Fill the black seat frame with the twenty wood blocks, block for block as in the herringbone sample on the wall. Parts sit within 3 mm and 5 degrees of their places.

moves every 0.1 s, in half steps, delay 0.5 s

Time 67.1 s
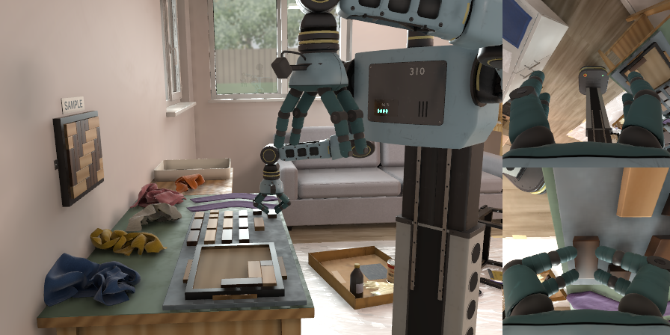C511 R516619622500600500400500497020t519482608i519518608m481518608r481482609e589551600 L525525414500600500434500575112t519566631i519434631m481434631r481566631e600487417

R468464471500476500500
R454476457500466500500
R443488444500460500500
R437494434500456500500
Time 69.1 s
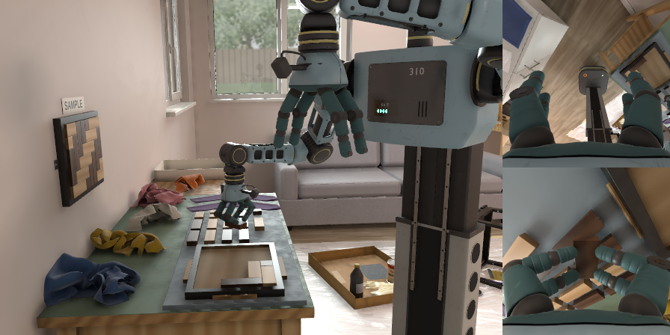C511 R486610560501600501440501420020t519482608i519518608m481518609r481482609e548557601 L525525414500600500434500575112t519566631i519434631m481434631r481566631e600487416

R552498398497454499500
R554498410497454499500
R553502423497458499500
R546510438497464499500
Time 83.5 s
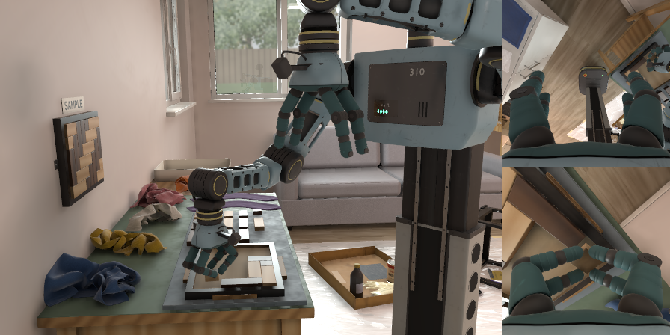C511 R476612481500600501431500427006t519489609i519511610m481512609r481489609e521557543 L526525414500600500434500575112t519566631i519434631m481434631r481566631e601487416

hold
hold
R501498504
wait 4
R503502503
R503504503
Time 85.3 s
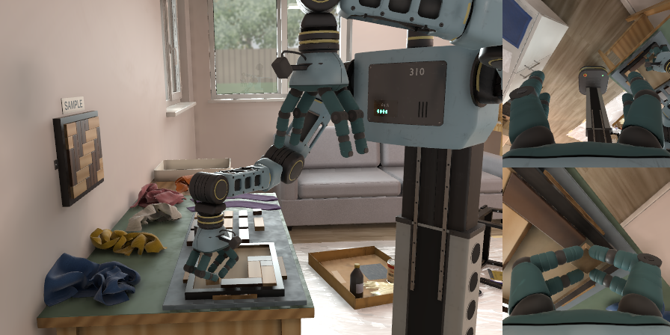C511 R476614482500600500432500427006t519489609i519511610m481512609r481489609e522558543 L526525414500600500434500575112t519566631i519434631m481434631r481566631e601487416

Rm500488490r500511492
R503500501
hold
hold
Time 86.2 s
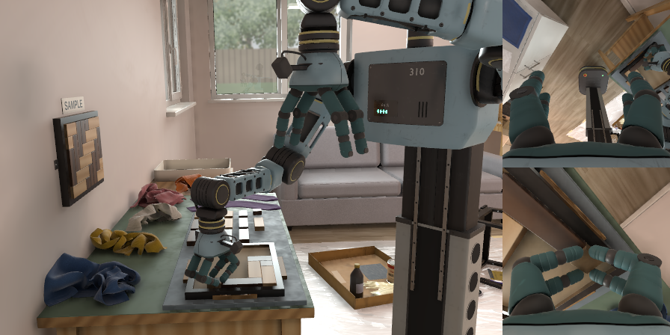C511 R476617481500600500432500427006t519489609i519511610m481512609r481489609e523558543 L526525414500600500434500575112t519566631i519434631m481434631r481566631e601487416

Rt500490500i500512500m500511500r500489500
Ri500509500m500508500r500492500
hold
Rt500497501
Rt500498501
Rt500498501
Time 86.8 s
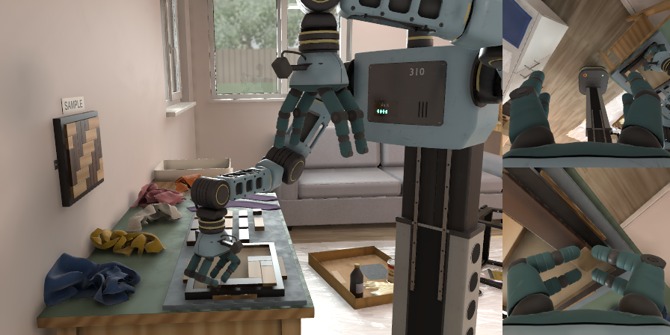C511 R476617481500600500432500427018t519483609i519517610m481517609r481483609e523558543 L526525414500600500434500575112t519566631i519434631m481434631r481566631e601487416

R503498501
R503494501
R502484506
R502472516500504500500i500500499
R503466544500512500500t500501500
R504468575500520500500
R506478615502530499500
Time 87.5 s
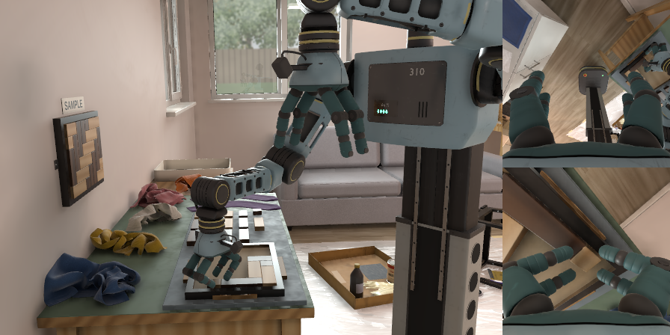C511 R476616481500600500432500427029t519477609i519523610m481523610r481478610e523558543 L526525414500600500434500575112t519566631i519434631m481434631r481566631e601487416

R506488643502536499500
R508496661502542499500
R507498668502544499500
R507500670502544499500
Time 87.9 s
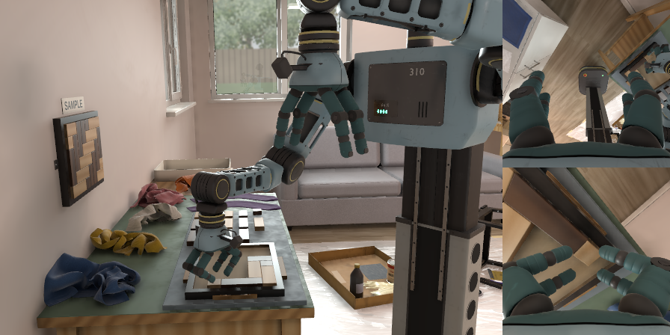C511 R477613484500600499429499429030t519477609i519523609m481523609r481478610e523560548 L526525414500600500434500575112t519566631i519434631m481434631r481566631e601487416

R507498670502544499500e557504603
R507498670502544499500
R507500670502544499500
R507502670502546499500
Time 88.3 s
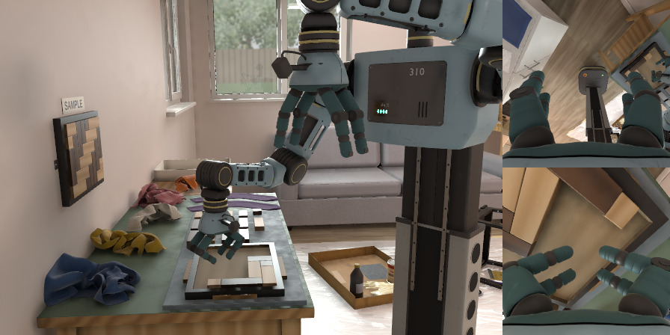C511 R477610503500600499419499442029t519477609i519523609m481523609r481478610e527563562 L526525414500600500434500575112t519566631i519434631m481434631r481566631e601487416

R506504666504544499500
R507510647504540499500
R506516621504532500500
R505516583503522501500
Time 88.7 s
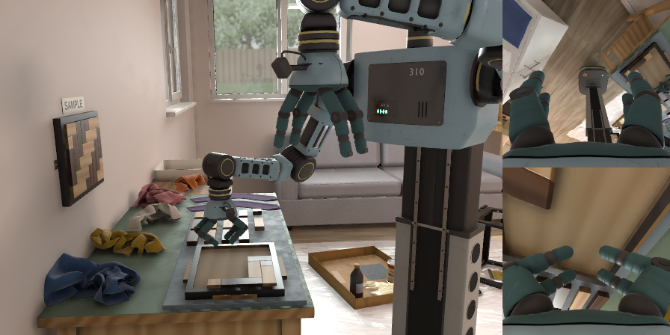C511 R478610533500600499406499466029t519477609i519523609m481523609r481478610e539564583 L525525414500600500434500575112t519566631i519434631m481434631r481566631e600487416

R504512552503514501500
R505506526
hold
hold
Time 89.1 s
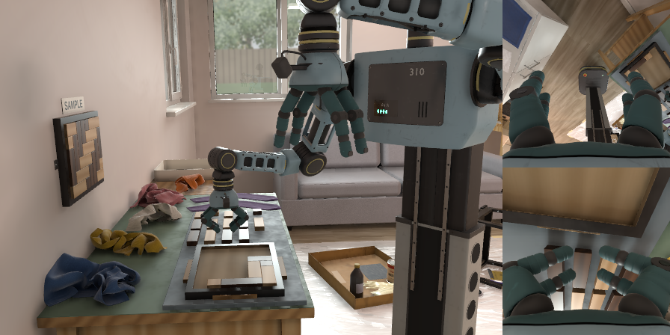C511 R479611555500600499401500487029t519477609i519523609m481523609r481478610e546563591 L526525414500600500434500575112t519566631i519434631m481434631r481566631e600487416

R503498501
hold
hold
hold
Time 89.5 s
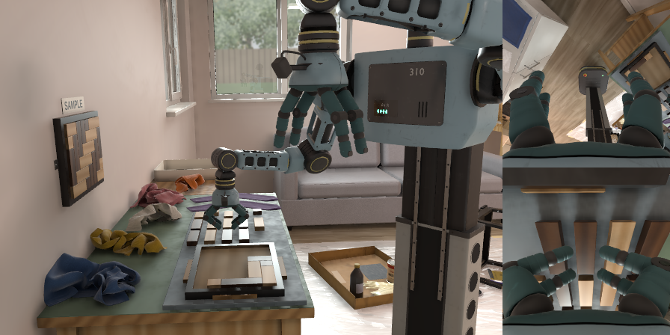C511 R479613566500600500400500497029t519477609i519523609m481523609r481478610e551562595 L525525414500600500434500575112t519566631i519434631m481434631r481566631e600487417

hold
hold
hold
R504498499
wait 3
R502510499
R504520499
R503530497499500498500
R503534497
R502528499
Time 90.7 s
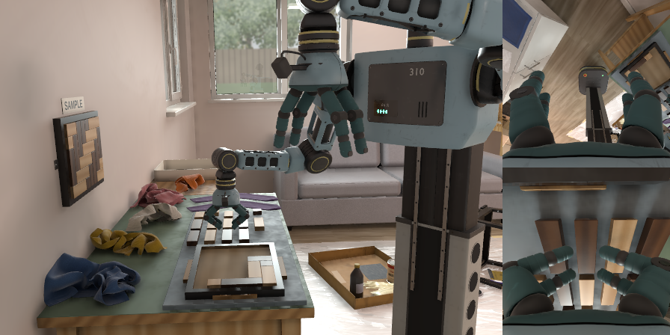C511 R479613567500600500400500497029t519477609i519523609m481523609r481478610e551562595 L525525414500600500434500575112t519566631i519434631m481434631r481566631e600487417

R502518499
R502508499
hold
hold
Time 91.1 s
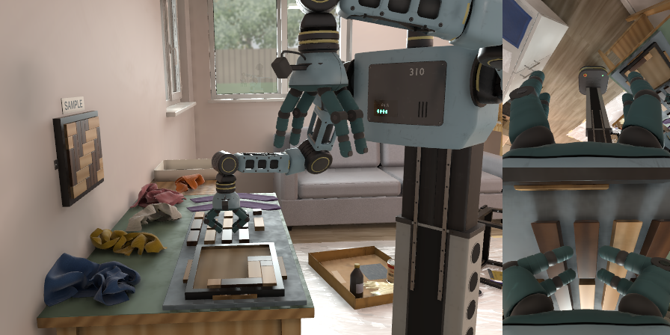C511 R479618566501600500400501497029t519477609i519523609m481523609r481478610e551562594 L525525414500600500434500575112t519566631i519434631m481434631r481566631e600487417

hold
Rt500505500i500495501m500495500r500505500
Ri500495501
Rt500505500i500495500m500495500r500505500
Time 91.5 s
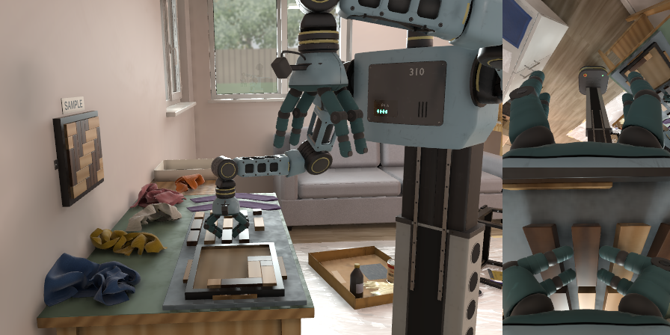C511 R479620566501600500400501497029t519477609i519523609m481523609r481478610e551562593 L525525414500600500434500575112t519566631i519434631m481434631r481566631e600487417

R503500501t500501499i500498498m500497498r500503498
Rt500502498i500496497m500496497r500504497
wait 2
R503500501i500498499r500502499
hold
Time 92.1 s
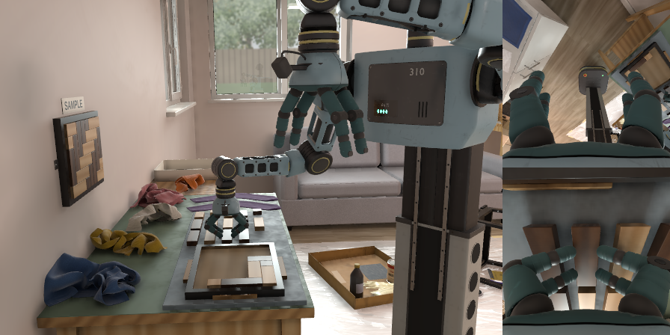C511 R479620566501600500400501497022t519481610i519520610m481520610r481481610e551562593 L526525414500600500434500575112t519566631i519434631m481434631r481566631e600487417

R503498501r500503498
Rt500503499i500495498m500495498r500505498
R503496501m500494498
R502494499t500504498i500494497m500494497r500506497
R502492499i500493496m500493496r500507496
R502488499m500492496r500508496
R502480499t500505497i500492495m500492495r500509495
R504470499
R503460497500498500500t500506496i500491494m500490494r500510494
R503456484500490500500
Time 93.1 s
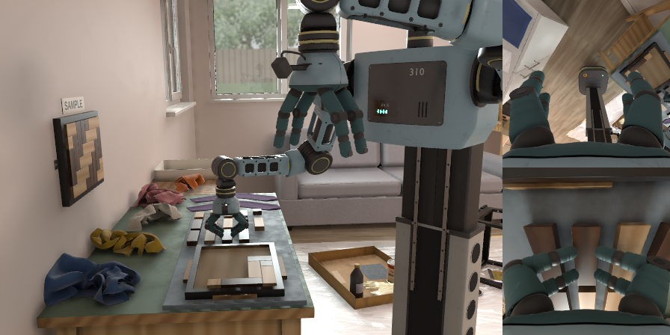C511 R479620566501600500400501497020t519482609i519518608m481518609r481482609e551562593 L525525414500600500434500575112t519566631i519434631m481434631r481566631e600487417

R500456464500478500500t500507496i500489493m500489493r500511493
R501464438500464500500
R500476415500450500500
R507486397500440500500
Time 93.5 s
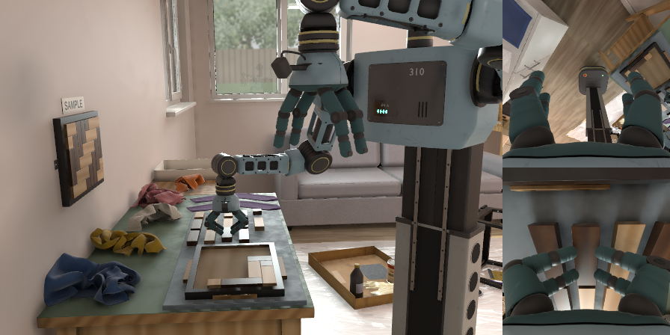C511 R479616566501600500400501497020t519482609i519518608m481518609r481482609e551562594 L525525414500600500434500575112t519566631i519434631m481434631r481566631e600487417

R510494390500436500500
R516496387500434500500
R516498387498432501500
R514498388498432501500
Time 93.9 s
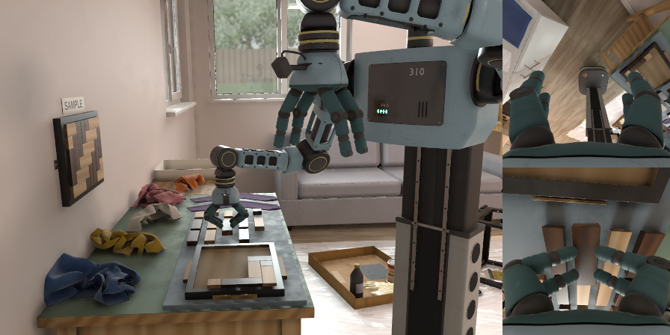C511 R479611562500600500401500487020t519482608i519518608m481518609r481482609e548561594 L526525414500600500434500575112t519566631i519434631m481434631r481566631e600487417

R512498387498432501500
R509498386498432501500
R509498386498432501500
R509498386497432499500
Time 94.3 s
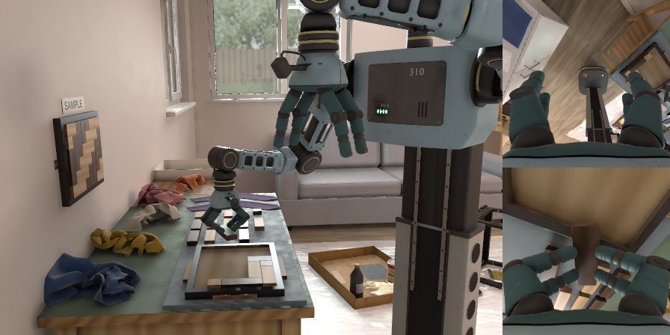C511 R480609543500600501413501451020t519482608i519518608m481518609r481482609e539561589 L525525414500600500434500575112t519566631i519434631m481434631r481566631e600487417

R509498386497434499500
R509498386498434501500
R509498386498434501500
R508502395498436501500
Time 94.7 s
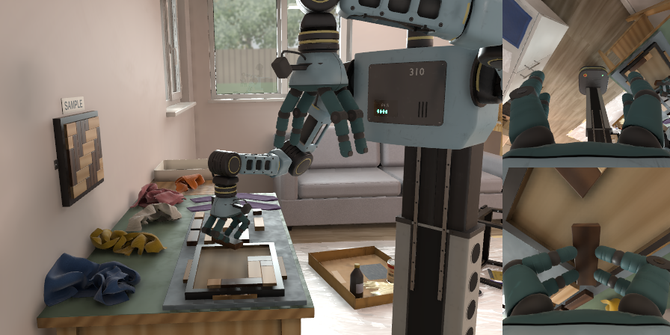C511 R482609524500600501437501422020t519482608i519518608m481518609r481482609e530561581 L525525414500600500434500575112t519566631i519434631m481434631r481566631e600487416

R508508407498444501500
R506512430498458501500
R504512454498472501500
R504508475
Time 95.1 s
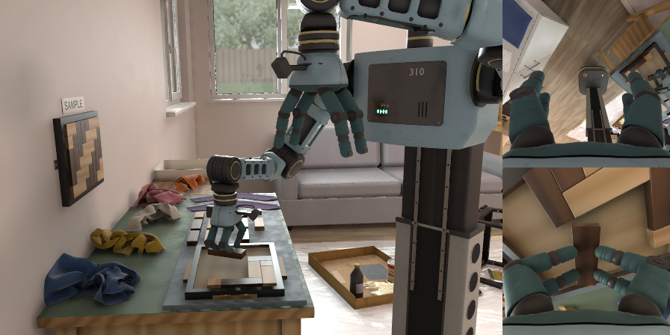C511 R483609508500600501465501406020t519482608i519518608m481518609r481482609e525561572 L525525414500600500434500575112t519566631i519434631m481434631r481566631e600487416

hold
hold
hold
hold
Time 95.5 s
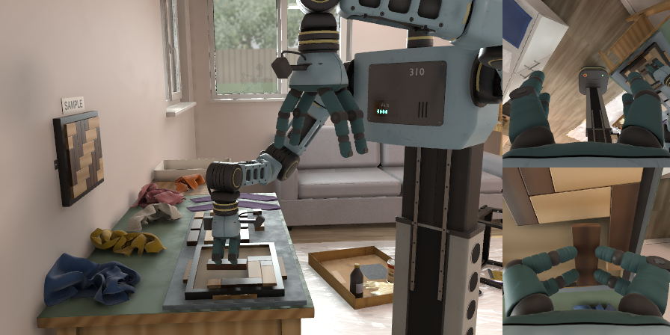C511 R484611492500600501499501400020t519482608i519518608m481518609r481482609e520559558 L525525414500600500434500575112t519566631i519434631m481434631r481566631e601487416

hold
hold
hold
hold
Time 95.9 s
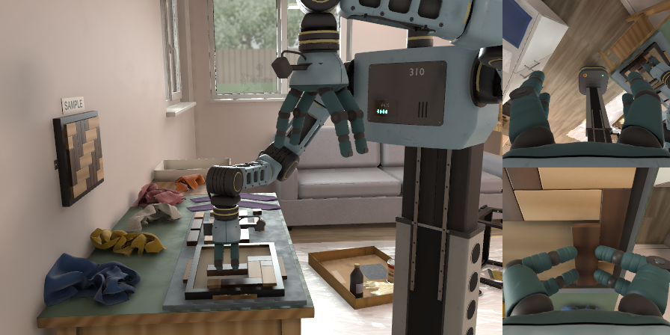C511 R484612489500600500503500400020t519482608i519518608m481518609r481482609e520559557 L526525414500600500434500575112t519566631i519434631m481434631r481566631e601487416

hold
hold
R501498502
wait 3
R501500504500498500500
R501504504
R503508503
R503512501
R502514499
R504514499
R504512499
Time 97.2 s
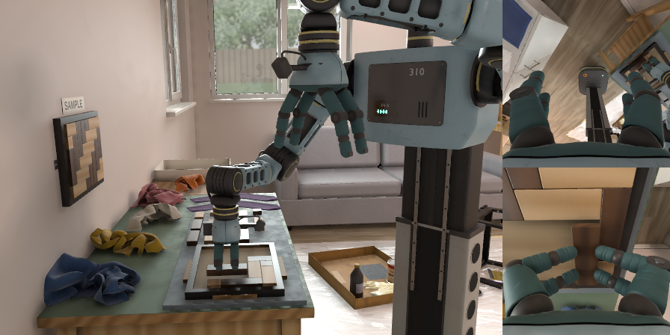C511 R484612490500600500504500400020t519482608i519518608m481518609r481482609e520559558 L526525414500600500434500575112t519566631i519434631m481434631r481566631e601487416

R506512498
R506508498
R504506499
hold
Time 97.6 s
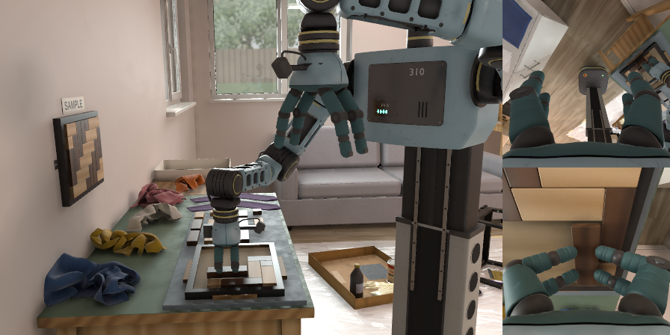C511 R484614490500600500504500400020t519482608i519518608m481518609r481482609e520559558 L526525414500600500434500575112t519566631i519434631m481434631r481566631e601487416

hold
hold
hold
hold
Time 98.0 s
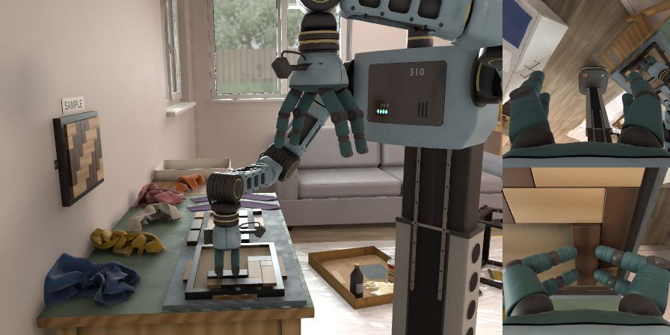C511 R484616489500600500504500400020t519482608i519518608m481518609r481482609e521559557 L526525414500600500434500575112t519566631i519434631m481434631r481566631e601487416

Rt500503498i500495497m500495497r500505497
Rt500499500i500501500m500501500r500499500
Rt500497500i500503500m500503500r500497500
R503498501t500496500i500504500m500504500r500496500
Rr500496500
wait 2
R503498501
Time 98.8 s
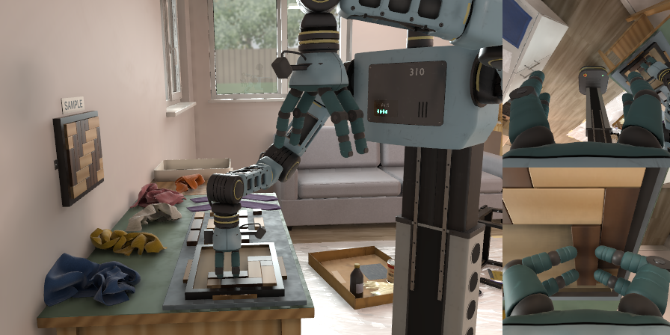C511 R484616489500600500504500400020t519482608i519518608m481518609r481482609e521559557 L526525414500600500434500575112t519566631i519434631m481434631r481566631e601487416

R503490503
R503476508500502500500
R506468528500510500500
R511466553500522500500
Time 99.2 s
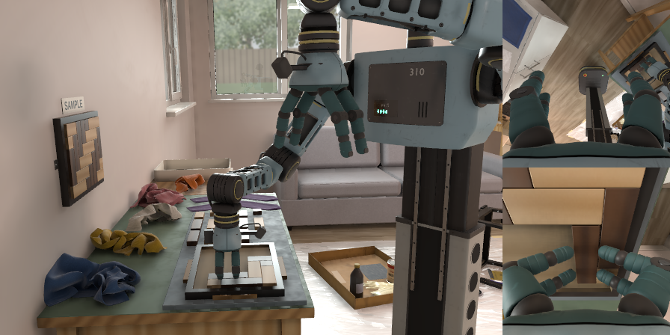C511 R484616489500600500504500400028t519478608i519522608m481522609r481478609e521559557 L526525414500600500434500575112t519566631i519434631m481434631r481566631e601487416

R518474589500538500500
R526484623500552500500
R528492645500562500500e554508619
R530496655502566499500e566502623
R521498654502566499500
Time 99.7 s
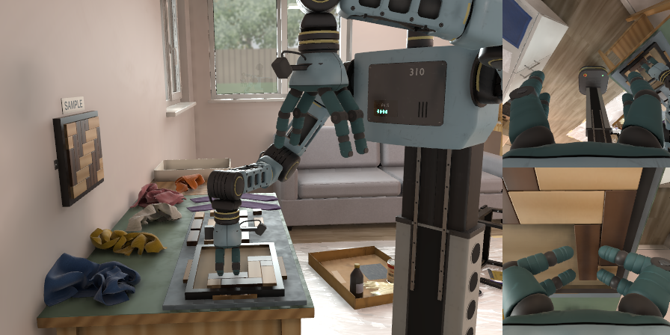C511 R485614490500600500503500400028t519478608i519522608m481522609r481478609e521559558 L526525414500600500434500575112t519566631i519434631m481434631r481566631e601487416

R504500650502568499500
R490500651502568499500
R484500653502568499500
R489500662502568499500
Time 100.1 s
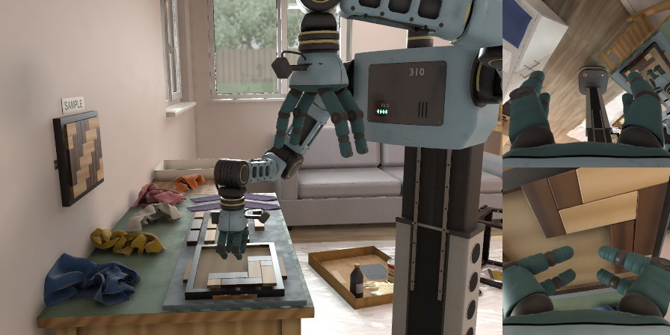C511 R488610510499600499474499404028t519478608i519522608m481522609r481478609e529561579 L526525414500600500434500575112t519566631i519434631m481434631r481566631e600487416

R499500671502568499500
R514500678502568499500e599478555
R531500683504568499500
R549502678504568500500
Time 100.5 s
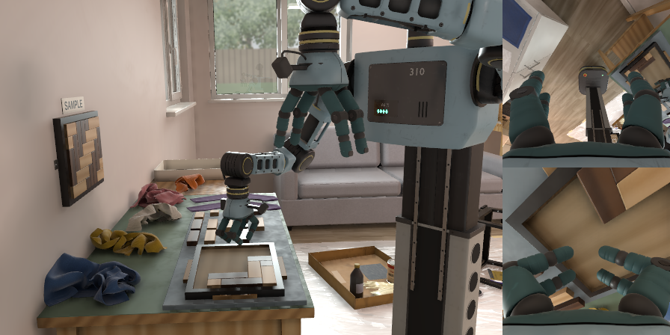C511 R489610534500600499440499420028t519478608i519522608m481522609r481478609e539558595 L526525414500600500434500575112t519566631i519434631m481434631r481566631e600487416

R565504672504568500500
R573510652504564500500
R572516625504556500500
R558518587504542499500
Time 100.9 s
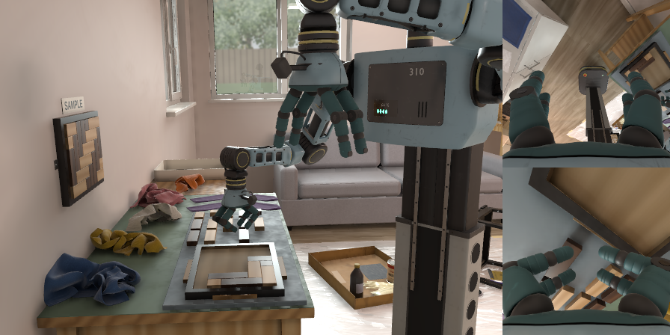C511 R488610560500600498415499447028t519478608i519522608m481522609r481478609e555555605 L525525414500600500434500575112t519566631i519434631m481434631r481566631e600487416

R541514553502528499500
R525508527
R513504512
hold
